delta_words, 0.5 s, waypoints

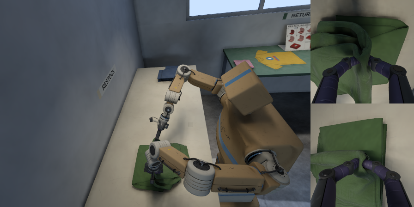R -95 869 697, -42 85 -32, 8 38 92, 0, tips 0 -11 144, 0 6 143. L -109 887 482, -11 97 22, -99 -13 6, 3, tips 0 11 143, 0 -9 143. Base. Camera 1790, -7 63 77, 99 11 0

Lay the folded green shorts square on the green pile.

R left 87 down 58 away 9 tipaway 3 cw 2 tipleft 7 close 1t500526484i500467477 L left 75 down 44 away 8 tipnear 1 ccw 2 tipleft 8 close 3t500475486i500535476 B500500500
